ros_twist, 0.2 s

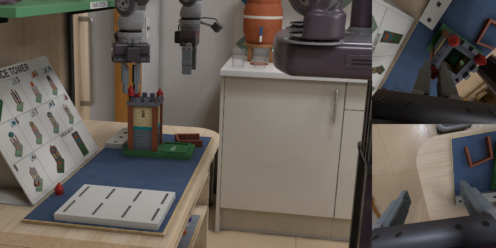R 420 -256 209, 0 0 -100, -3 100 0, 94. L 522 49 191, 0 0 -100, -90 -43 0, 17. Base. Camera 112 1452 467, 18 -95 -25, -98 -19 2

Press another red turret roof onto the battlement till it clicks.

right_twist: {linear: {x: 0.000, y: 0.000, z: 0.000}, angular: {x: 0.00, y: 0.00, z: 0.00}}
right_gripper: {position: 0.094}
left_twist: {linear: {x: 0.000, y: 0.000, z: 0.000}, angular: {x: 0.00, y: 0.00, z: 0.00}}
left_gripper: {position: 0.000}
cmd_vel: {linear: {x: 0.000, y: 0.000}, angular: {z: 0.00}}
